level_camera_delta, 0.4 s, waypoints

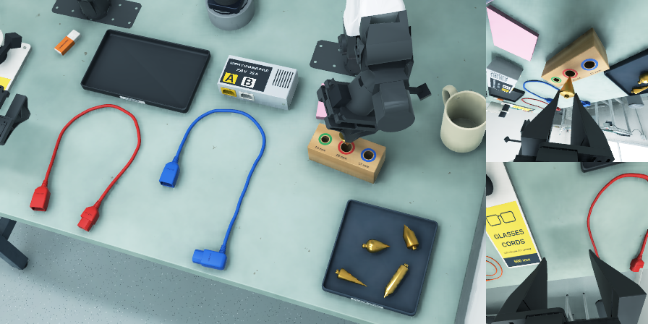R -601 1155 729, -2 100 2, 95 3 -32, 75. L 35 1167 640, -54 83 -10, 19 1 -98, 26. Camera 1271, -12 89 45, 99 13 0

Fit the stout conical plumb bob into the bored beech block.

R500500500 L499524499502501502490
